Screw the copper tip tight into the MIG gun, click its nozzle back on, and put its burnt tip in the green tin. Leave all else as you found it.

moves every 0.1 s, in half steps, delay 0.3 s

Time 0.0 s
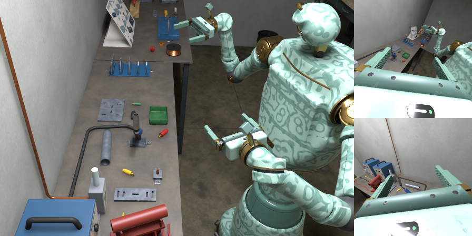C538 R511651583414507449448489585110e584715615 L542652440463510592592489538110e623684387

hold
B502500498
B506501493
B512501485
B518501478
B523502473
B526502469
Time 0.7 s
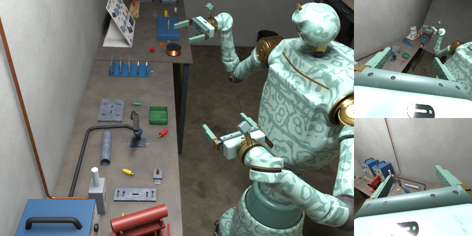C538 R511651585414507450449489586110e584715615 L540652440464510593592489537110e621684387

B528502467
B528502467
B526502469
B523502472
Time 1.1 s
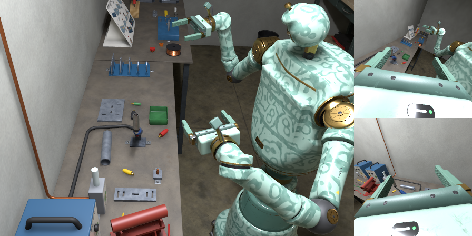C538 R508651590410507457457489589110e583715615 L524652444472510596595489529110e604684385

R504498501 L504498501 B519502477
B514501484
B508501492
hold
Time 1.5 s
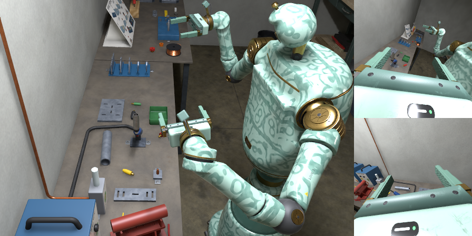C538 R505651597406507465465489593110e582715615 L508652450481510598597489520110e581684384

hold
hold
hold
hold
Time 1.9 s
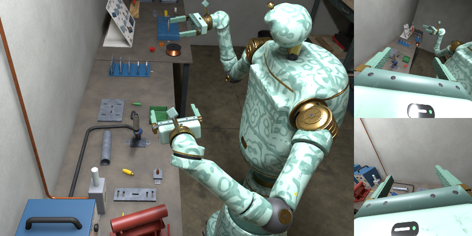C538 R504651599406507467467489594110e582715615 L505652452483510598598489518110e574684384

hold
hold
L494516517496496499470
L485536535490490498500
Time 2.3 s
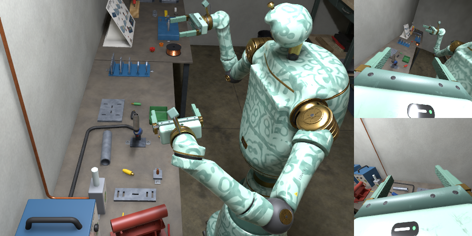C538 R504651599406507467467489594110e582715615 L505652452483510598598489518110e574684384

L476556554484484496500
L469566565481480495500
L468572570478478497500
L468574572478478497500
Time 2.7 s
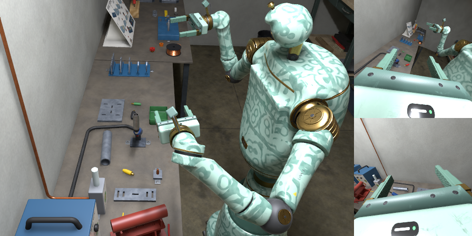C538 R504651599406507467467489594110e582715615 L502657457479515596597489523080e574685384

L468576570478478497500
L468576570479478495500
L468574570479478495500
L468574570478478497500
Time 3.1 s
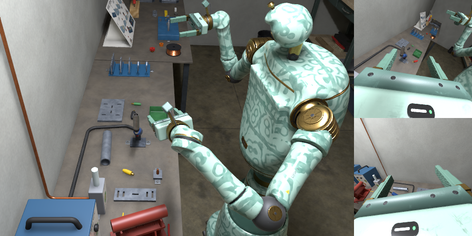C538 R504651599406507467467489594110e582715615 L495673472465530589592491539080e570687388

L468574570478478497500e458514553
L467572568481480495500e457516564
L460572568483482496500
L458568568486486499500
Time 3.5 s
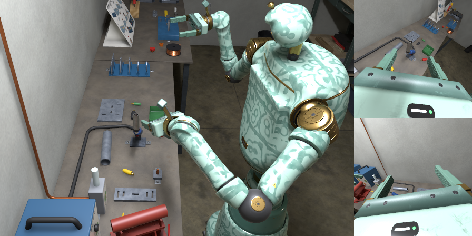C538 R504651599406507467467489594110e582715615 L488689487454544577584495554080e563689395

L457564564490490498500
L459554556492494498500
L467540541496496499500
L477524527
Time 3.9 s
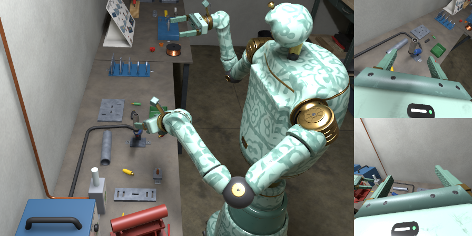C538 R504651599406507467467489594110e582715615 L480704501447553566578499563080e554692409

L491512512
hold
L500500500
hold
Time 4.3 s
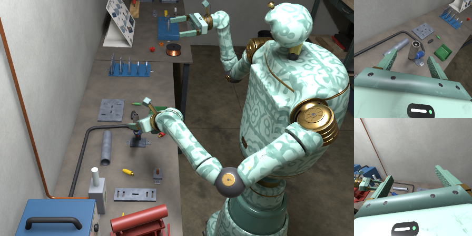C538 R504651599406507467467489594110e582715615 L474711509446555564576500565080e550695420

hold
hold
L491508512500500500466
L481520528
L474526537
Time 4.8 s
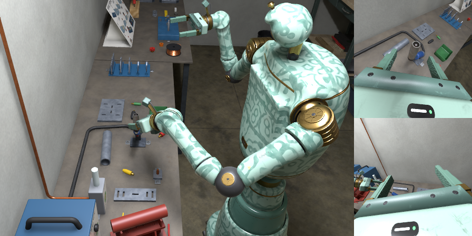C538 R504651599406507467467489594110e582715614 L473711509446555564576500565080e550695421

L473526534
L477522527
L485516519
L491508510
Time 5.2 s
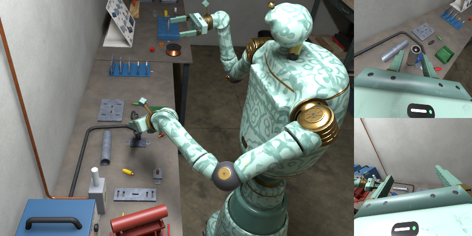C538 R504651599406507467467489594110e582715614 L469716515446555564576499565046e548695427

hold
hold
hold
hold
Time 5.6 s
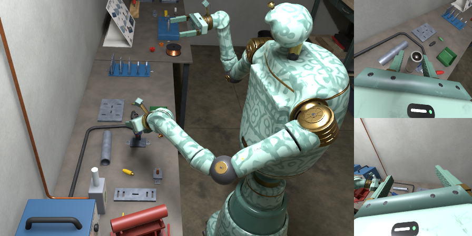C538 R504651599406507467467489594110e582715614 L466719519446555564576500565046e547695433

L502500500500500500460
L502500500500500500460
L502500500500500500460
L500498498500500500490
L500498500500500500490
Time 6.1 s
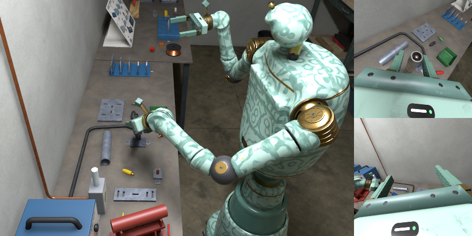C538 R504651599406507467467489594110e582715614 L466719519446555564576500565031e547695433

L500498500500500500490
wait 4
R495508486487502486460 L500490500
R487518470474504473460 L500480500
R477528451464508462460 L500470500
R472536437455510456463 L500458500
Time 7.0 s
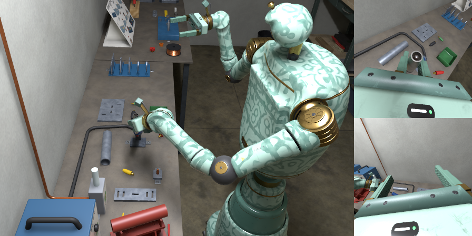C538 R504652599406508467467490594110e582715614 L466719519446555564576500565024e547695433

R472538431449516448500 L500434500
R474540430446522443500e440448526 L502414499
R472544429447530441500e439430536 L502420499
R470544429447534441500e449406549 L501418494500498500500
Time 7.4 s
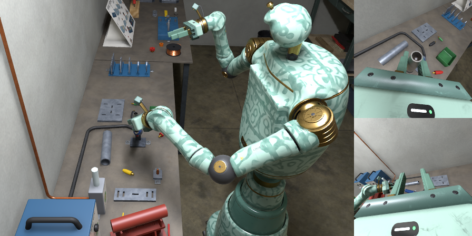C538 R498658587409526468475526593039e577710618 L466715519447556563576499565024e546694433

R472542429451538442500e449386549 L514428468500494500500
R477542435454542445500e436398523 L530450439500488500500
R475540434454548445500e418426490 L540472415500484500500
R472540431456550446500e408448465 L543488402500480498500
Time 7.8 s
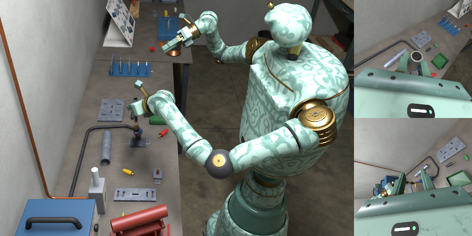C538 R492667572419551472514563576039e566695626 L466698517445555563575500566024e542686430

R470540429460554447500e405454450 L545494396499478498500
R474538430466558448500e410458440 L547496396499478498500
R476536430469562449500e417458436 L548496397498480500500
R475536428473566452500e426458432 L547496394500480500500
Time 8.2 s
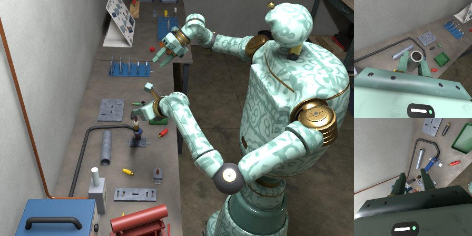C538 R486676558435573478562567541039e549678625 L475692499438555555566500575024e547685415

R474536430477568453500e434458428 L547496396500478498500
R474536430481570454500e441458423 L547496396499478498500
R476534432486572457500e446458419 L547496396499478498500
R476532432491572461500e452470410 L547494394498478500500
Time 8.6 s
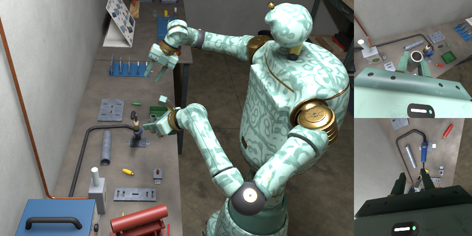C538 R481685543457589486590542491039e532669612 L485691477430556545554500584024e558685398

R474536430497568464500 L549496395499478498500
R474536432500562469500 L549494395500480498500
R478536439502552474500 L546496400500480498500
R482534448503542480500 L544496408498482500500
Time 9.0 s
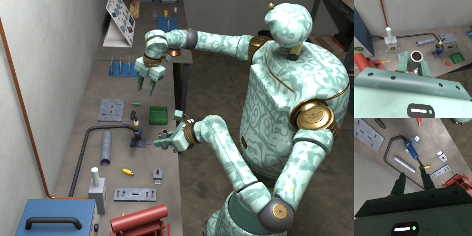C538 R475693528483598495581511442039e520661594 L495689455424556533540500592024e573683383

R486526464500526490500 L534496430498486500500
R491518477 L522498454500490500500
R495510488 L510498478500494500500
hold
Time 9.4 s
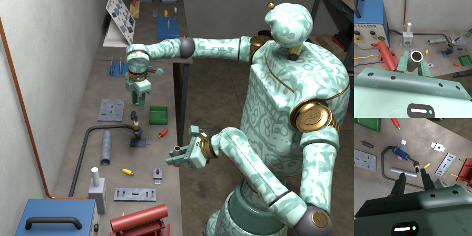C538 R471700516500600500556500417039e515661573 L504689435421557522527500596024e593677372

R500500500500500500500
hold
hold
hold
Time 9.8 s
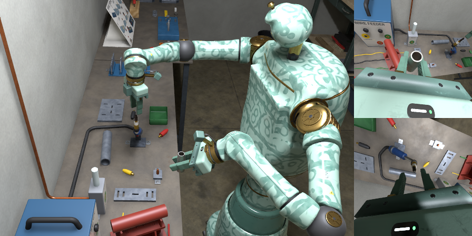C538 R470702514500600500554500416039e515662569 L506688431420557519523500597024e599673370

hold
hold
R502496500
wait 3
R499512498500502500482
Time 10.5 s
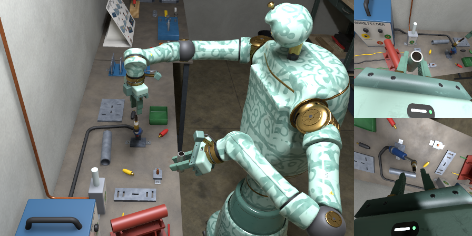C538 R470702514500600500554500416039e515662569 L506689431420557519523500597024e599673370

R500526494500504500500
R500534494500504500500
R501536496500504500500
R500530500500506500500
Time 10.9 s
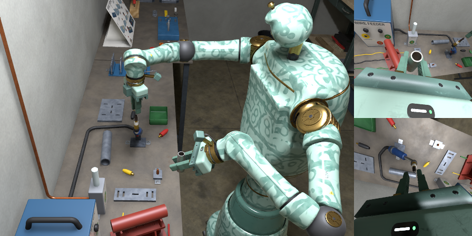C538 R470704513500600500553500415021e515663568 L506688431420557519523500597024e599673370

R502524500500506500500
R502512500
hold
hold
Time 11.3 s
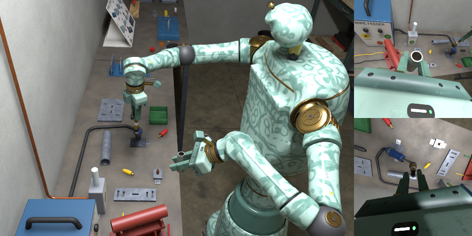C538 R470710513501600500550500413021e515667568 L506689431420557519523500597024e599673370

R500500500500500500478
hold
hold
R502498500
R502498500500496502500
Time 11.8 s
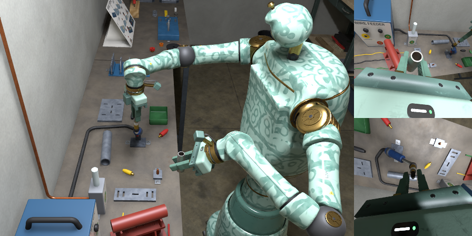C538 R470712512501600500549500413010e515668567 L506688431420557519523500597024e599673370

R502498500500478500500
R502498500500454500500
R502498500500424500500e498476508
R502498500500402500500
R502498500500392500500
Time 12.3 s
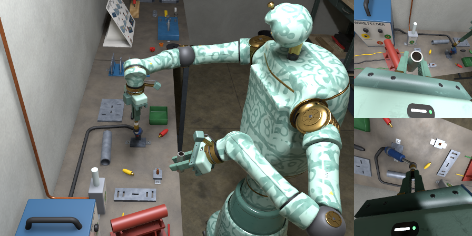C538 R470712512500600500555500416009e515668568 L506689431420557519523500597024e599673370

R502498500500392500500
R502498500500392500500
R502498500500392500500
R502498500500392500500
